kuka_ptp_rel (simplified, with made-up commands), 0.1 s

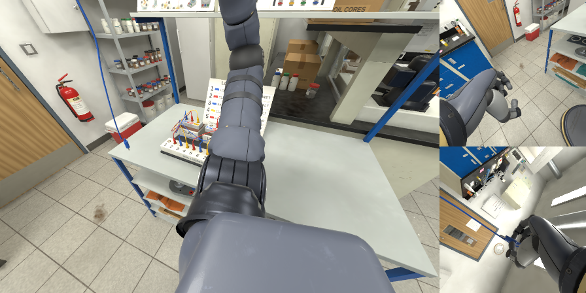R joints 3 108 72 98 97 -67 -69, 374 -414 757, 89 -45 8, 45 89 0, 0, tips 18 35 106, 19 55 108, 7 45 63, -10 43 56, -22 41 51. L joints 94 76 -83 102 114 -64 0, 499 300 244, -17 -30 -94, -86 51 0, 14, tips 17 -27 107, 17 -68 108, 6 -43 74, -10 -41 66, -21 -39 60. Torso joints 717. Base. Head -80 42. Camera 65 -82 575, 13 -73 -67, -99 -17 0

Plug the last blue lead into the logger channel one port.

SET_base({forward 7.2, left 0.1, turn_left 2.57})
